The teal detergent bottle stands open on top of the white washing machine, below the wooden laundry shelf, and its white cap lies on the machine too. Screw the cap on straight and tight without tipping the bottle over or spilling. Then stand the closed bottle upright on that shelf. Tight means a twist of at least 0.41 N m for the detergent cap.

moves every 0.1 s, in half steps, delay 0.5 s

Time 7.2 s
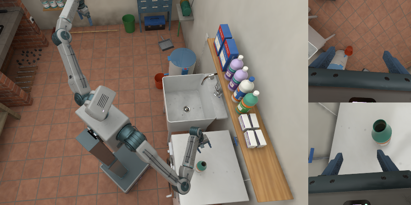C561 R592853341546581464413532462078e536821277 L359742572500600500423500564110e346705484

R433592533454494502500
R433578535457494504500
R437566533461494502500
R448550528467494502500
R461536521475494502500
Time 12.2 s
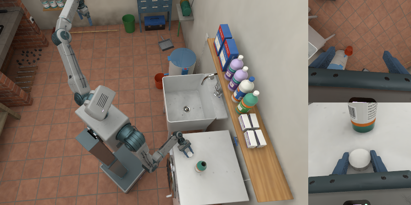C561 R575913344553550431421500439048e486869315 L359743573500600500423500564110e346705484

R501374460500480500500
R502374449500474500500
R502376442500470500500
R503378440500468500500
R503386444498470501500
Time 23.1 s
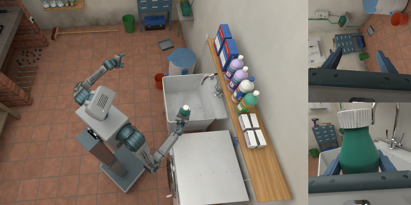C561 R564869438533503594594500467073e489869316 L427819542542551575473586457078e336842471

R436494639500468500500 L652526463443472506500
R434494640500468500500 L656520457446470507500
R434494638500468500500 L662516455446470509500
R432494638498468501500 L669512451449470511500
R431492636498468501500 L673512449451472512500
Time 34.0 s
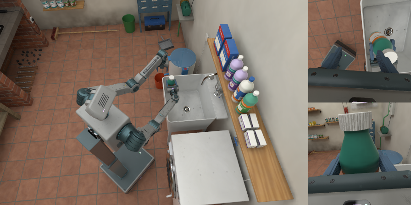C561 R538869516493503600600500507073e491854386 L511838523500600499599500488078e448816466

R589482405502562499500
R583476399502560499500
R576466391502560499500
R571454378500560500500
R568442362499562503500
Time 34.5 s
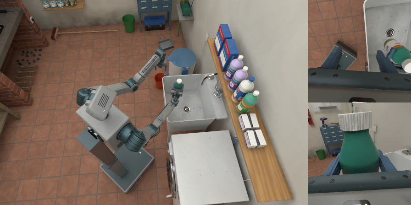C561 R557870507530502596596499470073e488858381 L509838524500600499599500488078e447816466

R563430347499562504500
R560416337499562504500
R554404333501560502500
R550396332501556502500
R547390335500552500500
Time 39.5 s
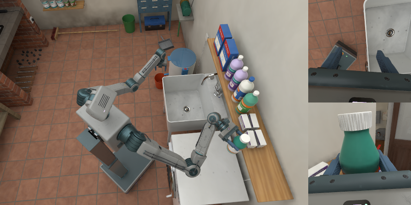C561 R624758321563503422422500437073e555811300 L509838524500600499599500488078e447816467

R607512448
R574522463
R539528479
R516528491
R501520497
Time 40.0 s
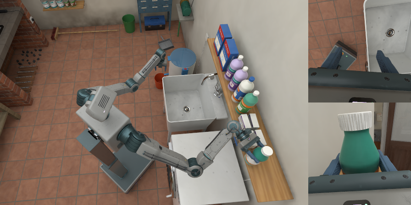C561 R648754303556504417417500444073e559804301 L509838524500600500599500488078e447816467

hold
hold
hold
hold
hold
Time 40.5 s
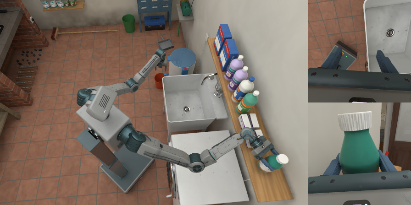C561 R664759295557503418418500443073e561802307 L509838524500600500599500488078e447816467

R496500499500500500537
hold
hold
hold
hold
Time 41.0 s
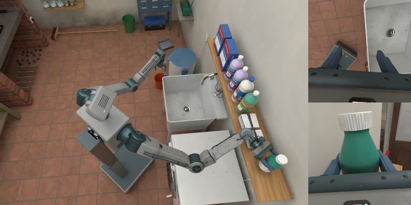C561 R664761295557503418418500443073e561803307 L509838524500600499599500488078e447816467

hold
hold
hold
R489492506
R481490519
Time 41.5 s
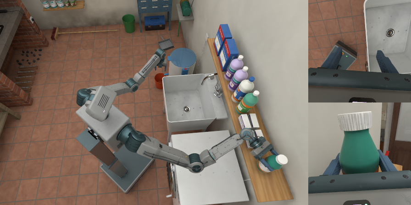C561 R664761295557504418418500443083e561803307 L509838524500600499599500488078e447816467

R469484540
R454478559
R445474575
R437470584
R440472579
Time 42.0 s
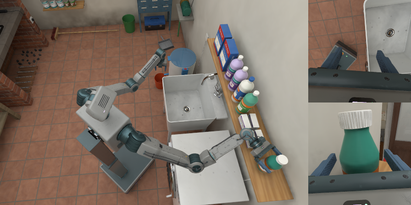C561 R664761295557503418418500443110e561803307 L509838524500600499599500488078e447816467

R448474566
R462482544
hold
R488492508
hold
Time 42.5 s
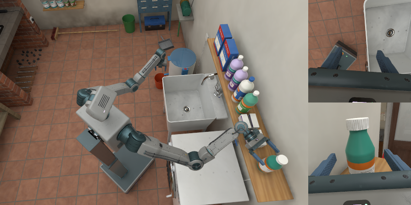C561 R657758307557504418418500443110e561806312 L509838524500600499599500488078e447816467

hold
hold
hold
hold
hold
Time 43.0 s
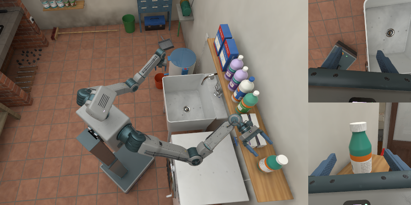C561 R650755316557503418418500443110e561809318 L509838524500600499599500488078e447816467

hold
hold
hold
hold
hold
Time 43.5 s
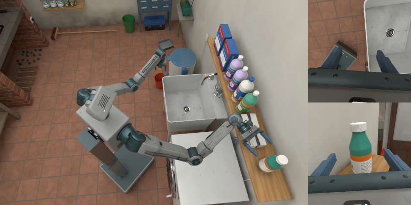C561 R650755316557503418418500443110e561809319 L509838524500600499599500488078e447816467

hold
hold
hold
hold
hold
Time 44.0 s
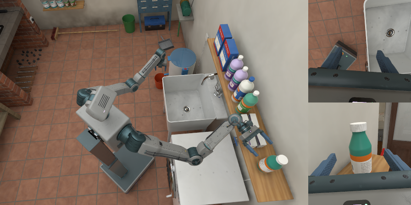C561 R650755316557503418418500443110e561809319 L509838524500600499599500488078e447816467

hold
hold
hold
hold
hold
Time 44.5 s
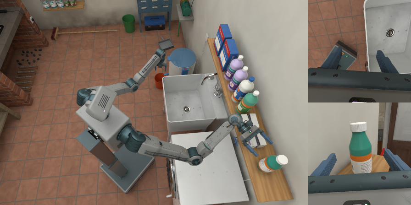C561 R650755316557503418418500443110e561809319 L509838524500600499599500488078e447816467

done
